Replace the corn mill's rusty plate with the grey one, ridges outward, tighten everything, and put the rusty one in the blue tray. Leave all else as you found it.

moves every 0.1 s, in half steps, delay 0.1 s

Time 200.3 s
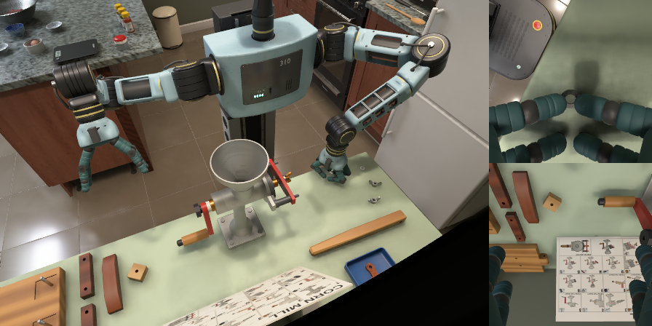C549 R418636360518587454593500537112t519434631i519566631m481566631r481434631e388637440 L563711411500600500578500438005t519510609i519489609m481490609r481510609e622618442

Lt500500499m500505500r500495500
Lt500498499i500502499m500500499r500500499
Lt500497498i500504497m500502498r500498498
Lt500496498i500505497m500502497r500498497
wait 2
L500492502
L500480502
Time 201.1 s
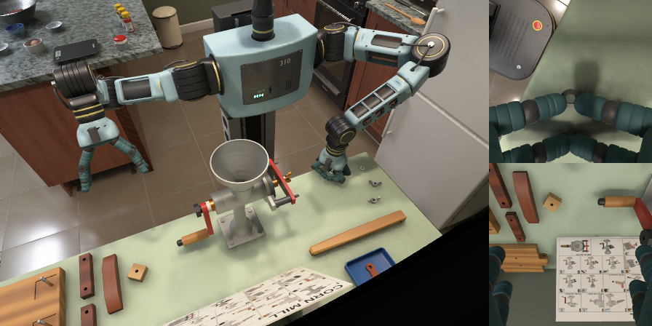C549 R418636360518587454593500537112t519434631i519566631m481566631r481434631e388637440 L563711411500600500578500438005t519510609i519489609m481493608r481506608e622618442

L500452502500500502500
L498426501499502506500
L486408497491508518500
L473400491483518535500
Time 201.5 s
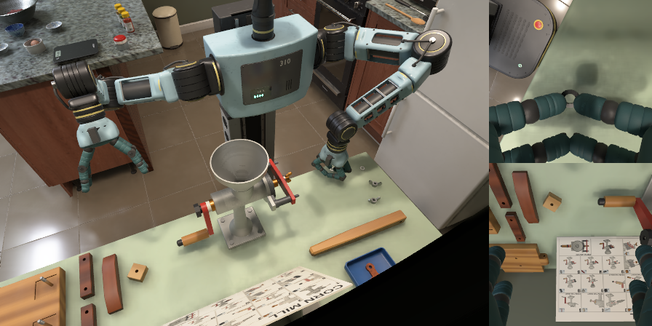C549 R418636360518587454593500537112t519434631i519566631m481566631r481434631e388637440 L562705411499600500578500438005t519510609i519489610m481493608r481506608e623616444

L455402483470530556500
L440404477459540574500
L429410470448544586500e544544614
L424410467438544592500
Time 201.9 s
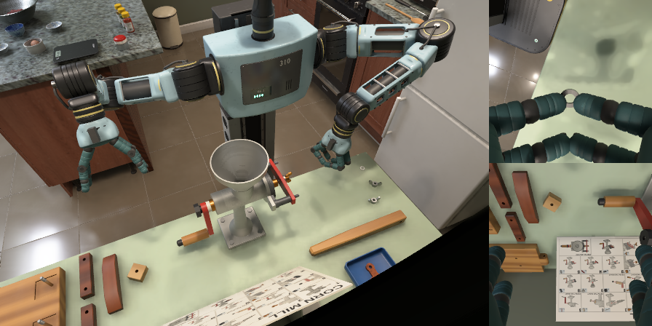C549 R418636360519587454593500537112t519434631i519566631m481566631r481434631e388637440 L556690409475596490568510428005t519510609i519489610m481493608r481506608e629615457

L420412464430540594500
L414414463425534595500
L408418457427522597500
L401426451433510597500
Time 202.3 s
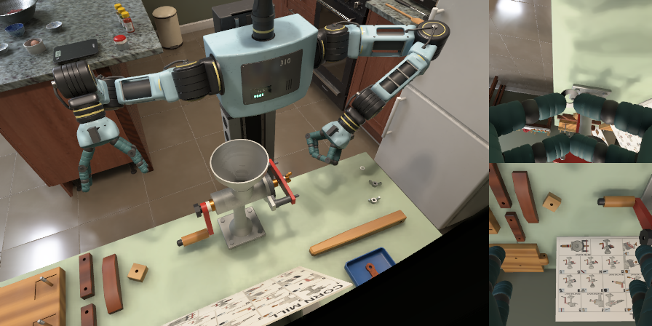C549 R419636360519587454593500537112t519434631i519566631m481566631r481434631e388637440 L542676404430566474543511410004t519510609i519489610m481493608r481506608e634624470

L397438448447500592500e470656472
L399452449460494579500
L417468459474492557500
L437480470485494535500
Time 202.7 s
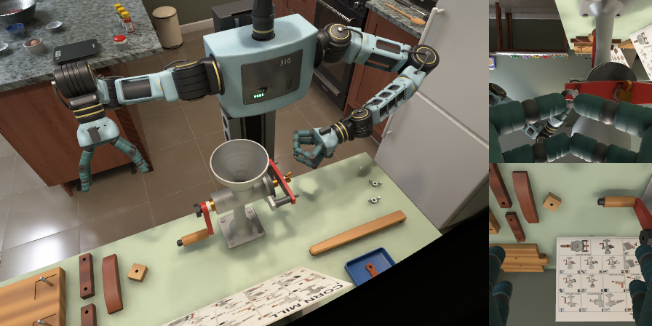C549 R419636360518587454593500537112t519434631i519566631m481566631r481434631e388637440 L527666397408522467534501406004t519510609i519489610m481493608r481506608e631644466

L463490485
hold
L494498501499498504500
hold
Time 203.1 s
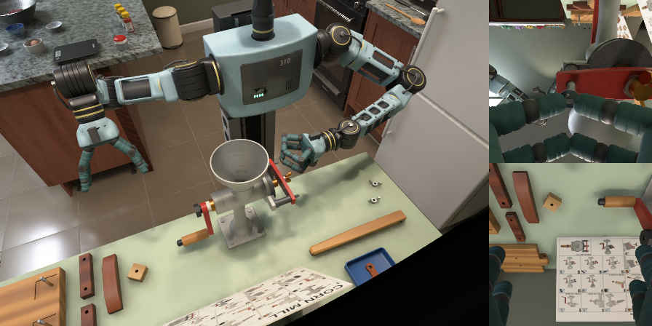C549 R418636360518587454593500537112t519434631i519566631m481566631r481434631e388637440 L517662392407501464536500407004t519510609i519489610m481493608r481506608e625655462

hold
hold
L500500502
L498500500500500502500
L494500499
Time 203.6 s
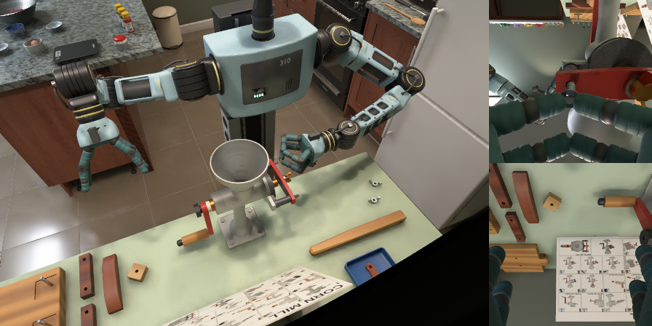C549 R418636360518587454593500537112t519434631i519566631m481566631r481434631e388637440 L517662392407500463537500407005t519510609i519489610m481493608r481506608e625656463

L492500498
L488500497
L488500497
L488498499
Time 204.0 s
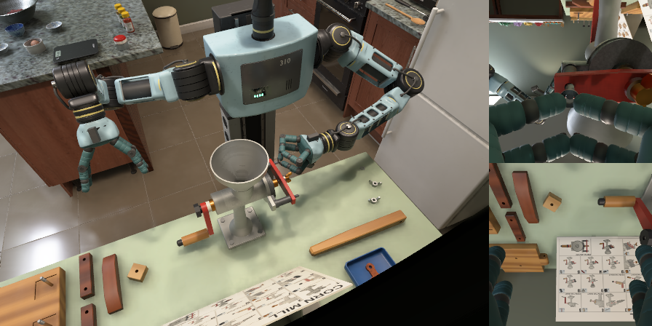C549 R418636360518587454593500537112t519434631i519566631m481566631r481434631e388637440 L516662391407500463537501407005t519510609i519489610m481493608r481506608e624657461

L488498499
L490498500t500499500i500503498m500501500r500499500
Lt500501500i500500499m500501500r500501500
Lt500502500i500498500m500498500r500502500
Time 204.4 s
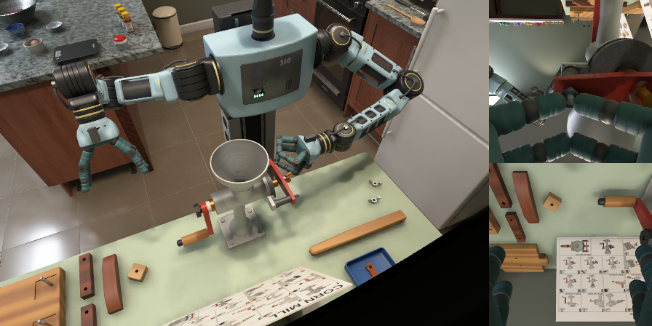C549 R418636360518587454593500537112t519434631i519566631m481566631r481434631e388637440 L513662390407500463537501407005t519510610i519489610m481493608r481506608e623657459

Lt500504500i500495501m500496500r500504500
Lt500506500i500493500m500492500r500508500
Li500496500m500493501
Lr500505501
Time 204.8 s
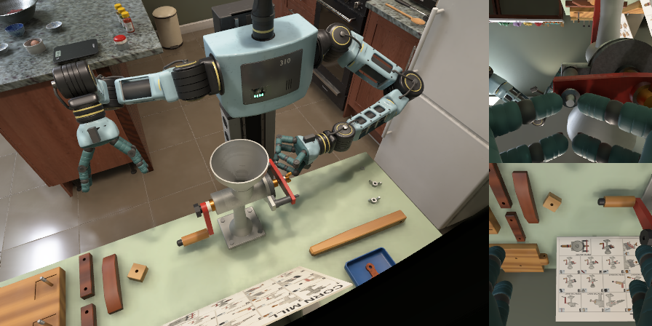C549 R418636360518587454593500537112t519434631i519566631m481566631r481434631e388637440 L513662390407500463537500407013t519514610i519485610m481489608r481510608e623657459

Lr500503501
hold
Li500501499
Lm500499500
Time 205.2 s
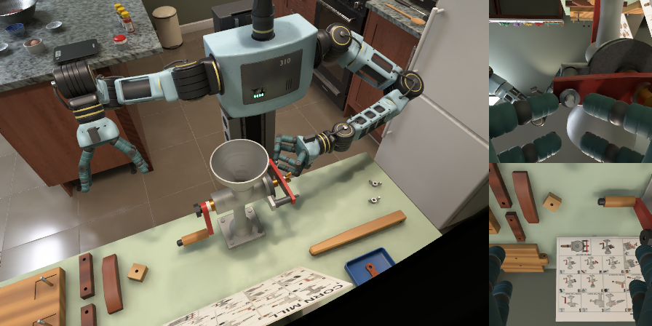C549 R418636360518587454593500537112t519434631i519566631m481566631r481434631e388637440 L513662390407500463537500407017t519517610i519483610m481485609r481516609e623657459

hold
hold
hold
hold
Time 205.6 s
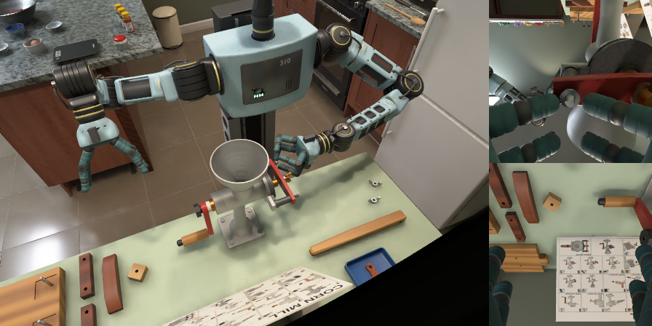C549 R418636360518587454593500537112t519434631i519566631m481566631r481434631e388637440 L513662390407500463537501407016t519517610i519484609m481484609r481516609e623657459

L509500506
L520500511
L547504520501500494500
L573508530506500485500
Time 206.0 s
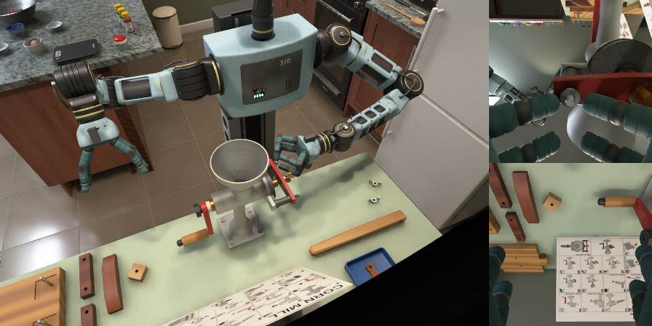C549 R418636360518587454593500537112t519434631i519566631m481566631r481434631e388637440 L514662390407500463537501407016t519517610i519484609m481484609r481516609e624657460

L603518540512502468500
L626526547518502451500
L642536551524502436500
L649542555529500425500
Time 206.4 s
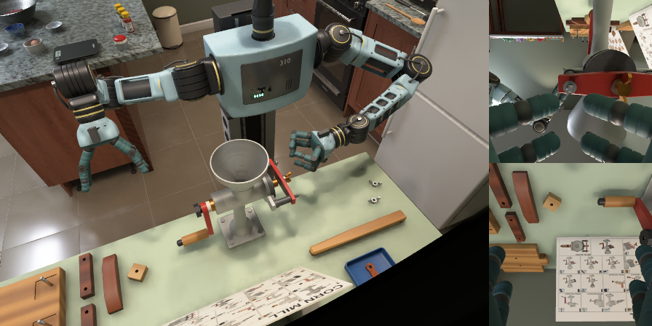C549 R418636360519587454593500537112t519434631i519566631m481566631r481434631e388637440 L525664395407510464537500407016t519517610i519484609m481484609r481516609e631645469

L650552553533500415500
L648560551537500406500
L647568548541498401500
L647574546542498395500
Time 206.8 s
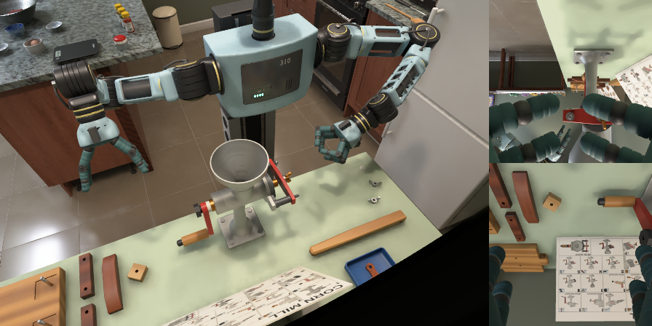C549 R419636360519587454593500537112t519434631i519566631m481566631r481434631e388637440 L550673404421554470535500406016t519517610i519484609m481484609r481516609e634629483

L648576544541496393500
L644576544540498395500
L629576538536498404500
L607574533530498419500
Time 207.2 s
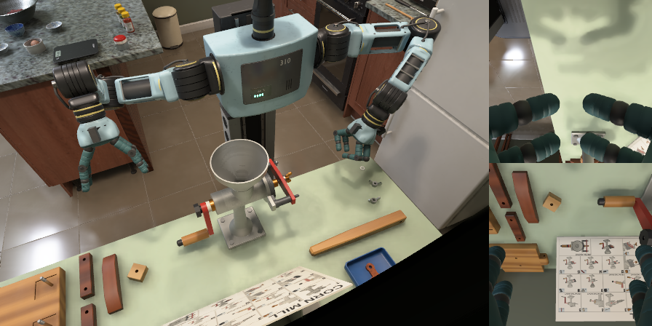C549 R419636360518587454593500537112t519434631i519566631m481566631r481434631e388637440 L572686412462591486536501407016t519517610i519484609m481484609r481516609e634626484

L575566522521500441500
L544554515513500462500
L522534510
L509518506
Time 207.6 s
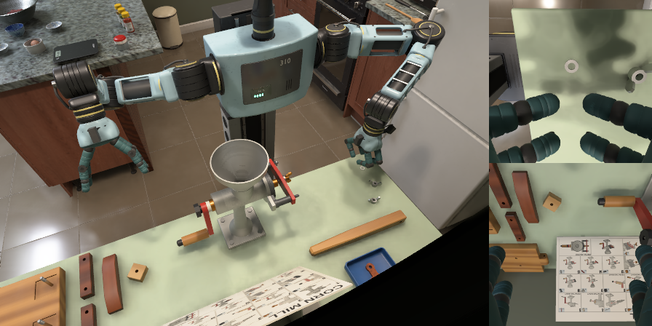C549 R419636360518587454593500537112t519434631i519566631m481566631r481434631e388637440 L587697416496600499537500407016t519517610i519484609m481484609r481516609e634626477

hold
hold
hold
hold
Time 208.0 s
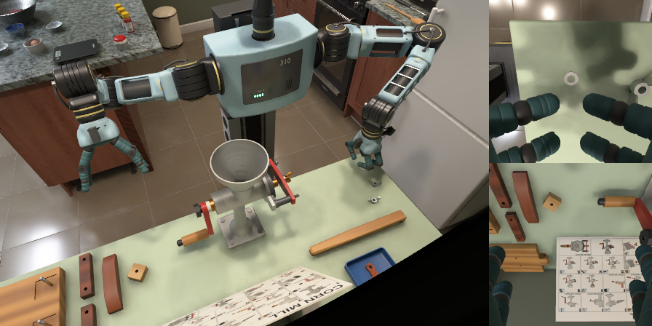C549 R419636360518587454593500537112t519434631i519566631m481566631r481434631e388637440 L588699417500600500537500407016t519517610i519484609m481484609r481516609e634627475

hold
hold
hold
hold
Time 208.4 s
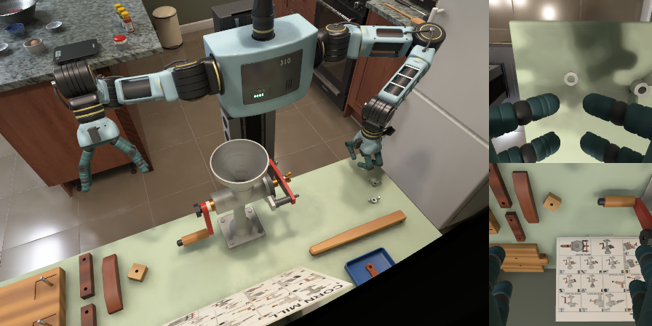C549 R419636360518587454593500537112t519434631i519566631m481566631r481434631e388637440 L588699417500600500537500407016t519517610i519484609m481484609r481516609e634627475

hold
L500510502
L500522502
L500538502
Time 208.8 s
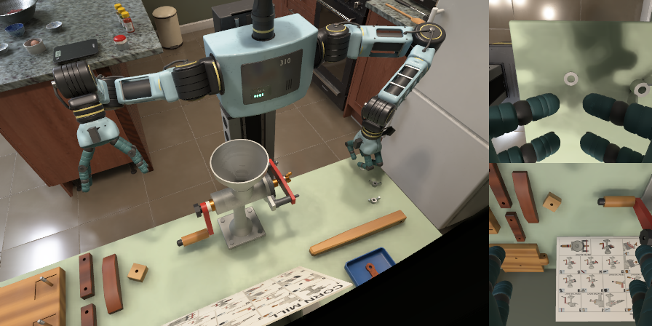C549 R419636360518587454593500537112t519434631i519566631m481566631r481434631e388637440 L588699417500600500537500407016t519517610i519484609m481484609r481516609e634627475

L500550502
L501552502e499510487
L501548502
L501536502
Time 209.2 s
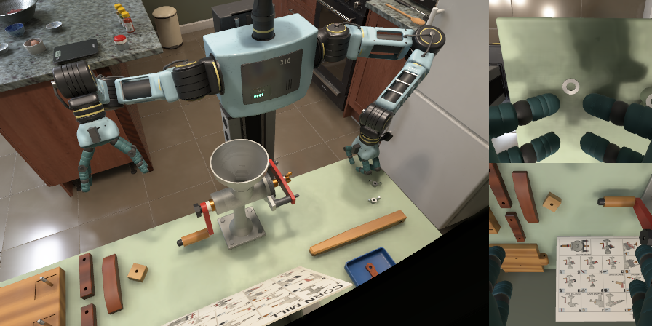C549 R419636360518587454593500537112t519434631i519566631m481566631r481434631e388637440 L588705416500600500537500407016t519517610i519484609m481484609r481516609e634629473

L500524502
hold
hold
hold
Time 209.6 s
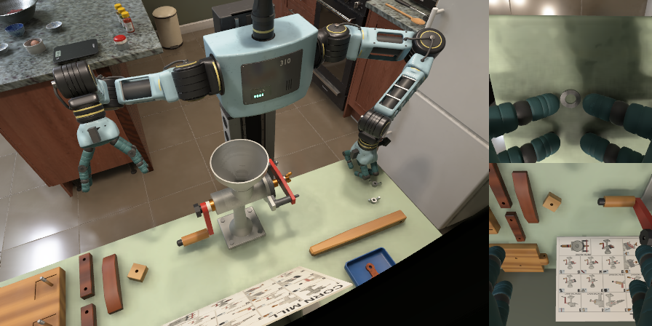C549 R419636360518587454593500537112t519434631i519566631m481566631r481434631e388637440 L588711416500600500537500407016t519516609i519484609m481484609r481516609e634630472

Lt500495500i500505500m500505500r500495500
hold
Lt500495500i500505500m500505500r500495500
Lt500495500i500505500m500505500r500495500
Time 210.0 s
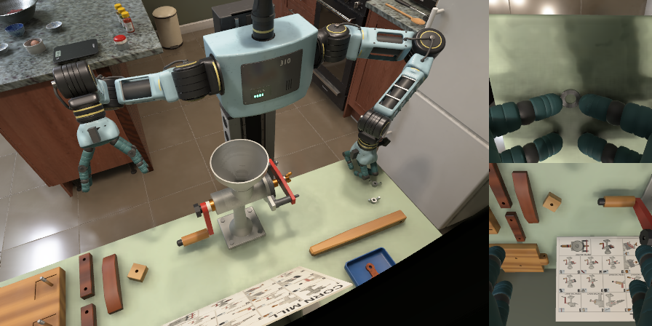C549 R419636360518587454593500537112t519434631i519566631m481566631r481434631e388637440 L588711416500600500537500407009t519513609i519487609m481487609r481513609e634630472

Lt500495500i500505500m500505500r500495500
Lt500500501i500500501m500505500r500495500
Lt500500499i500500499m500505500r500495500
Lt500498498i500503498m500501499r500499499
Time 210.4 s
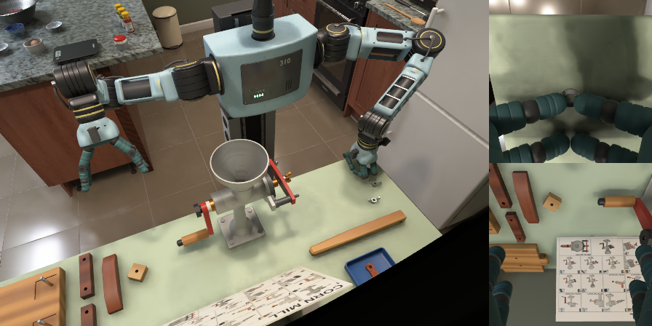C549 R418636360518587454593500537112t519434631i519566631m481566631r481434631e388637440 L588711416500600500537500407005t519510610i519489610m481492609r481507609e634630472

Lt500496498i500505497m500502497r500498497
L501502502
hold
hold
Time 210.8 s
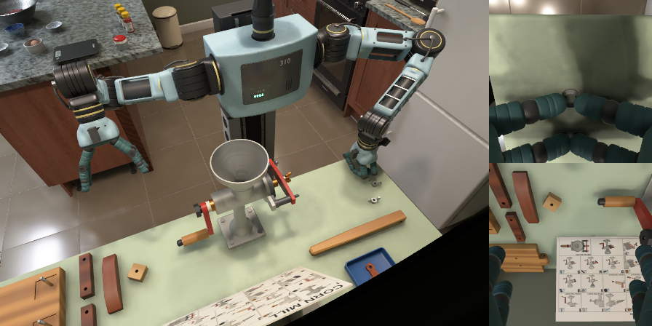C549 R418636360518587454593500537112t519434631i519566631m481566631r481434631e388637440 L588711416500600500537500407005t519510609i519489609m481493608r481506608e634630472

hold
hold
L501492502
L501480502
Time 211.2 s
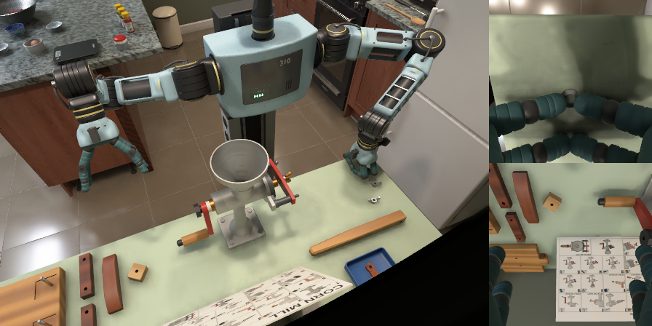C549 R418636360518587454593500537112t519434631i519566631m481566631r481434631e388637440 L588711416500600500537500407005t519510609i519489609m481493608r481506608e634630472

L500452500498500501500
L495426497497500505500
L481408483491500518500
L465400465488500534500
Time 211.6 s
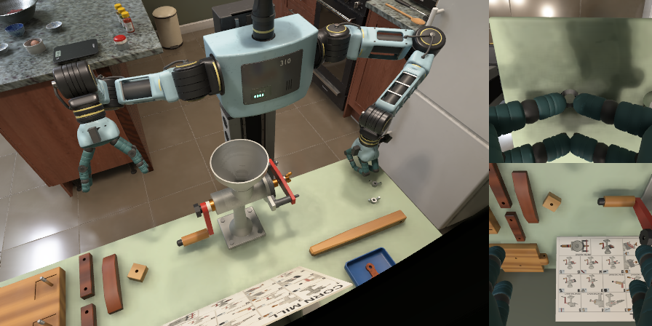C549 R419636360518587454593500537112t519434631i519566631m481566631r481434631e388637440 L588707416500600500537500407005t519510610i519489610m481493608r481506608e634628474

L443404439478502554500
L423410417472502573500
L411414402466500586500
L406416397463500594500e500510490
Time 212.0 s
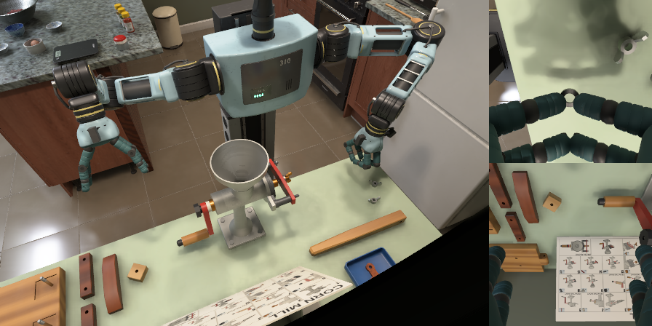C549 R418636360518587454593500537112t519434631i519566631m481566631r481434631e388637440 L582692410482598493537500407004t519510609i519489610m481493608r481506608e634626477

L403418392462498596500e498518475
L401420391460498597500e495532462
L399426393461496593500
L394432394461496591500
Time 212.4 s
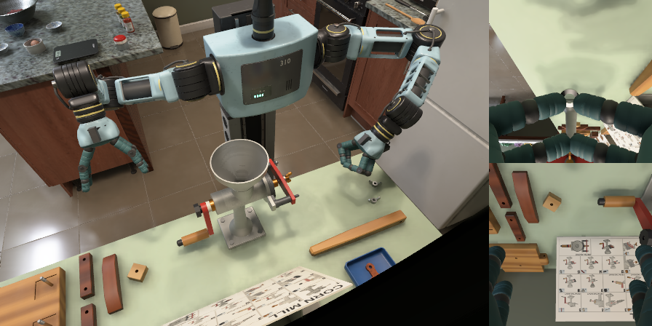C549 R419636360518587454593500537112t519434631i519566631m481566631r481434631e388638440 L564678392434571476535501406004t519509609i519489610m481493608r481506608e634628473

L388440394464496586500
L381448397467496583500
L383458407472496571500
L390468419477494560500
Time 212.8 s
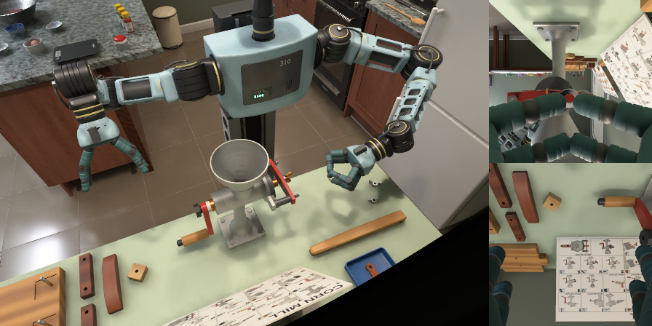C549 R419636360518587454593500537112t519434631i519566631m481566631r481434631e388638440 L548668377412535467535500406004t519509609i519489610m481493608r481506608e630640461

L411478441484494541500
L433486461
L461494482495496513500
hold
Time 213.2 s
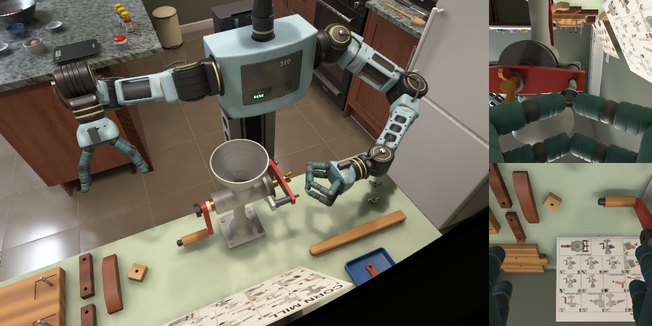C549 R418636360518587454593500537112t519434631i519566631m481566631r481434631e388638440 L531662364407503464536500407004t519509609i519489610m481493608r481506608e621654450

hold
hold
hold
L500498502
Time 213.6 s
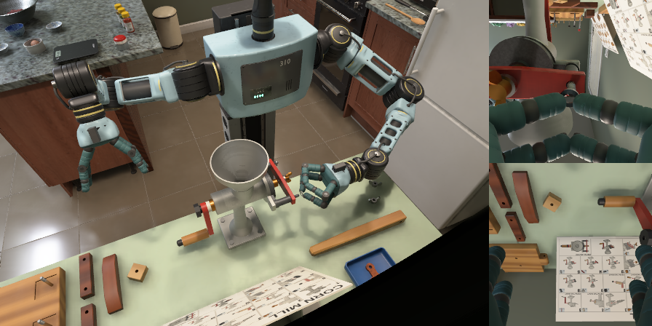C549 R418636360518587454593500537112t519434631i519566631m481566631r481434631e388638440 L528662363407500463537500407004t519509609i519489610m481493608r481506608e619656449

L498498500i500506495
L497498497500502500500
L493498496
L491498496
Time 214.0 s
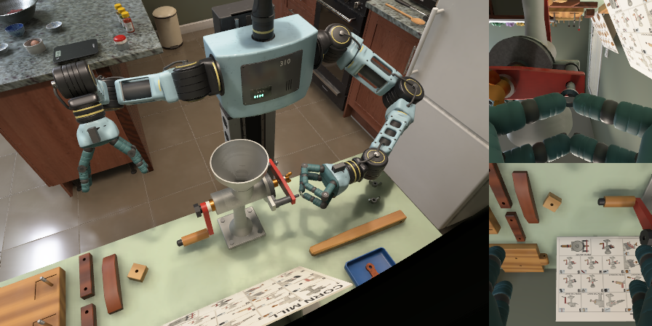C549 R418636360518587454593500537112t519434631i519566631m481566631r481434631e388638440 L528662363407500463537500407005t519510610i519489610m481493608r481506608e619656448

L488498497
L486500497
L488500499
L488500499t500498498i500505497m500501499r500499499
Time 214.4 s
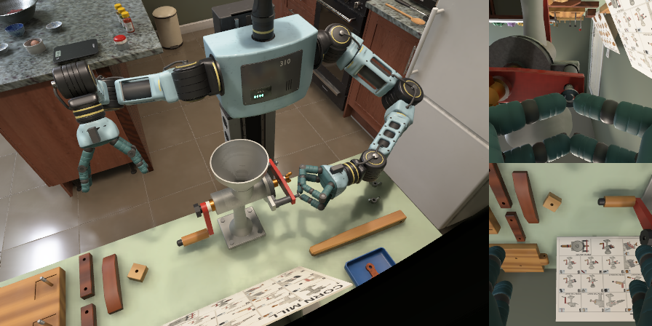C549 R418636360518587454593500537112t519434631i519566631m481566631r481434631e388638440 L526662362407500464536500407005t519510610i519489610m481493608r481506608e618656447

Lt500499500i500502499
Lt500501500i500499500m500499500r500501500
L498498501t500503500i500496500m500497500r500503500
Lt500506500i500494500m500495500r500505500
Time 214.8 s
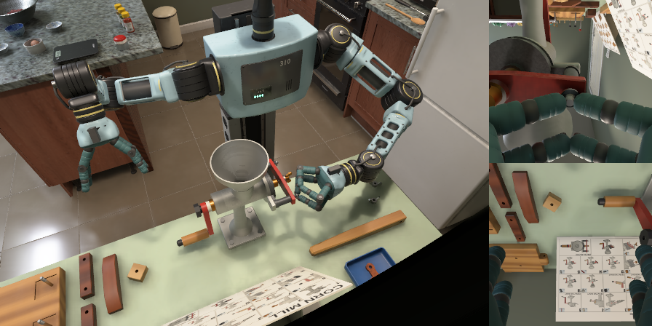C549 R419636360518587454593500537112t519434631i519566631m481566631r481434631e388638440 L525662361407500464536500407005t519510610i519489609m481493608r481507608e617656446

Lt500506500i500494500m500493501r500508501
Li500498500m500494501
hold
Lt500500499
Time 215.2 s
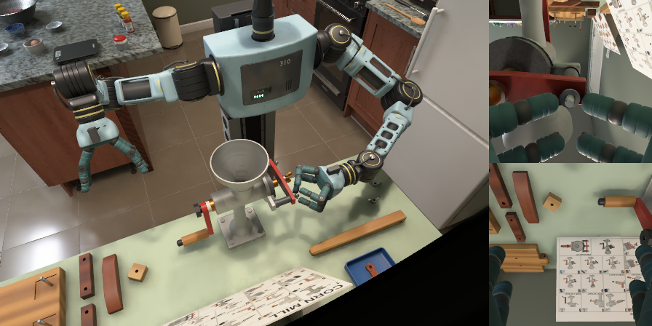C549 R418636360518587454593500537112t519434631i519566631m481566631r481434631e388638440 L524662361407500464536500407016t519516610i519483610m481488608r481513608e617656445

Lm500498500
Lm500499500
hold
hold
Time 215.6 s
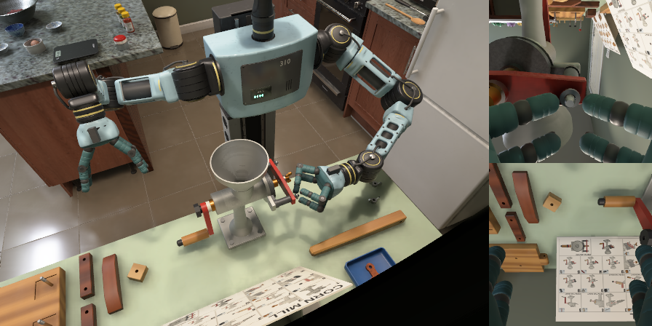C549 R418636360518587454593500537112t519434631i519566631m481566631r481434631e388638440 L524662361407500464536500407016t519516609i519484609m481484609r481516609e617656446

hold
hold
L509500504
L520500509
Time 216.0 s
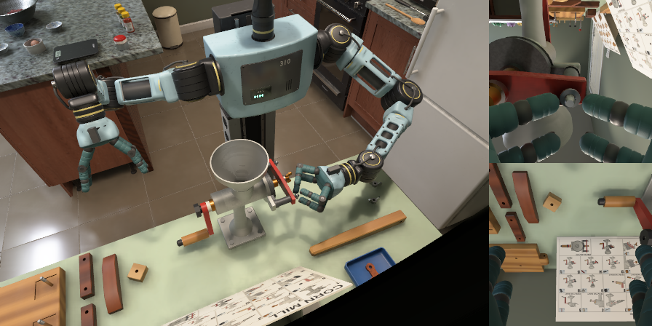C549 R418636360518587454593500537112t519434631i519566631m481566631r481434631e388638440 L524662361407500464536500407016t519516609i519484609m481484609r481516609e617656446

L544502521501500494500
L570508536506500485500t500506500i500494499m500494500r500506500
L597516551512500470500
L618526564518502453500i500495500
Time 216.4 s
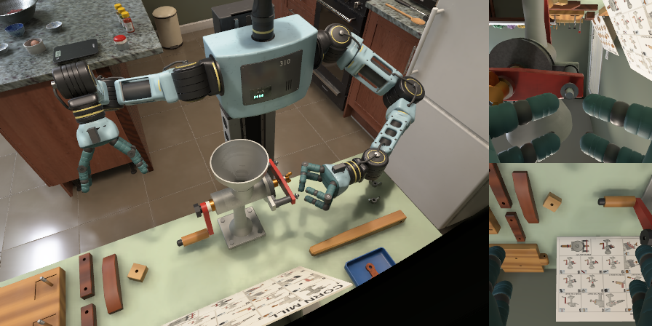C549 R418636360519587454593500537112t519434631i519566631m481566631r481434631e388638440 L529662363407503463537500407019t519518609i519483609m481483609r481517609e620654449

L631534571520504437500r500503500
L634540576516506426500
L630544575506514415500
L622550575494524406500
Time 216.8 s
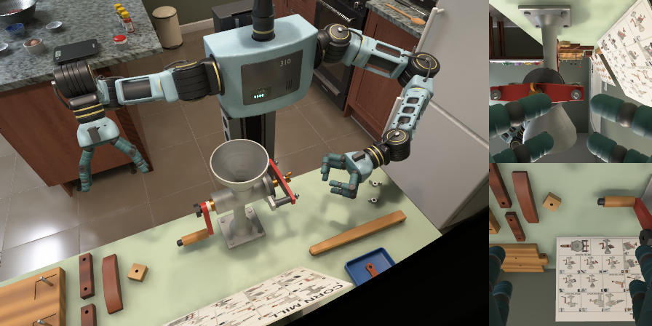C549 R419636360519587454593500537112t519434631i519566631m481566631r481434631e388638440 L545667372410527465536499407028t519522609i519478609m481478609r481522609e630640460

L614554571486538400500
L610556570482550397500e510448527
L607558567484562397500e504456516
L605558567488570398500e501462504
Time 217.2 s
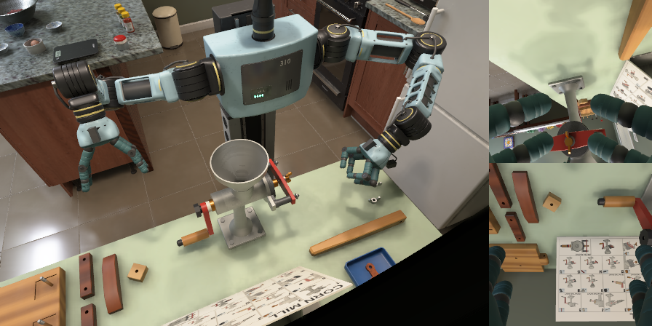C549 R419636360518587454593500537112t519434631i519566631m481566631r481434631e388638440 L564676383429565473519482404028t519522609i519478609m481478609r481522609e633629468

L605560567495576402500
L601560566503578406500
L590562559510572418500
L576564552513560431500
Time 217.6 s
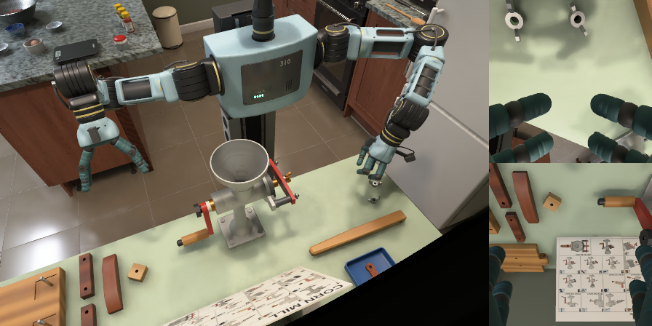C549 R419636360518587454593500537112t519434631i519566631m481566631r481434631e388638440 L583687395469594489466478408028t519522609i519478609m481478609r481522609e633625469

L553558536510542451500
L532550522507526471500
L514532512504514484500
hold
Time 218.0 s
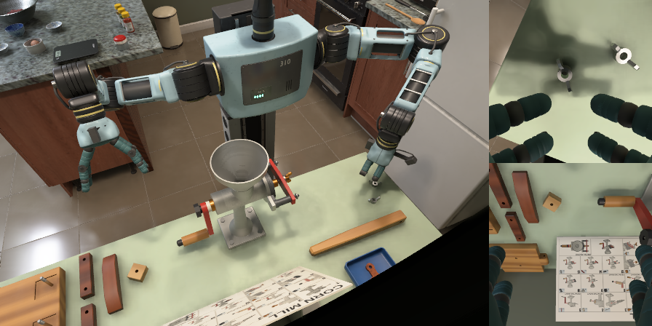C549 R419636360518587454593500537112t519434631i519566631m481566631r481434631e388638440 L593696402497600499439497420028t519522609i519478609m481478609r481522609e633625467

hold
L501502502
hold
hold
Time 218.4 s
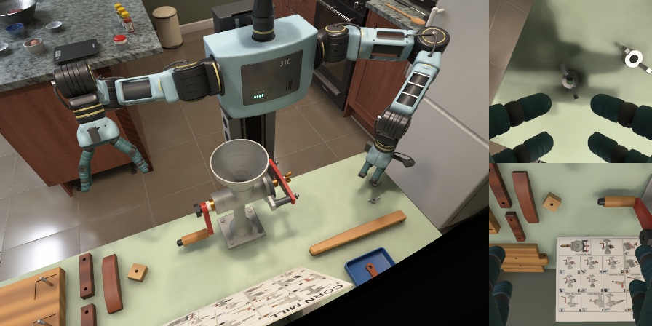C549 R419636360518587454593500537112t519434631i519566631m481566631r481434631e388638440 L594699402500600500437500422028t519522609i519478609m481478609r481522609e633625466

hold
hold
L500508502
L500520502
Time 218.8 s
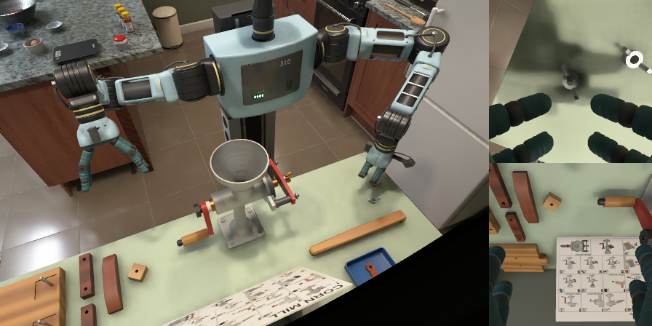C549 R419636360518587454593500537112t519434631i519566631m481566631r481434631e388638440 L594699402500600500437500422028t519522609i519478609m481478609r481522609e633625466

L500538502
L501550504
L501552504
L501548504
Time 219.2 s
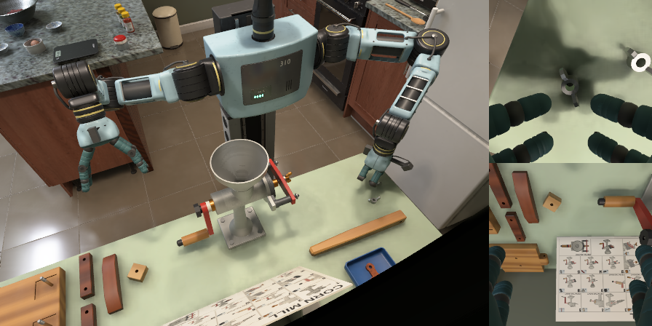C549 R418636360518587454593500537112t519434631i519566631m481566631r481434631e388638440 L594703402500600500437500422028t519522609i519478609m481478609r481522609e633627465

L501536502
L500524502
hold
L500506502
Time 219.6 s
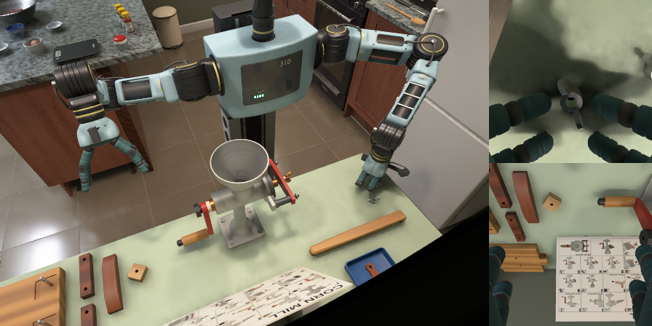C549 R419636360518587454593500537112t519434631i519566631m481566631r481434631e388638440 L594710403500600500437500422028t519522609i519478609m481478609r481522609e632629464

hold
Lt500495500i500505500m500505500r500495500
hold
Lt500495500i500505500m500505500r500495500
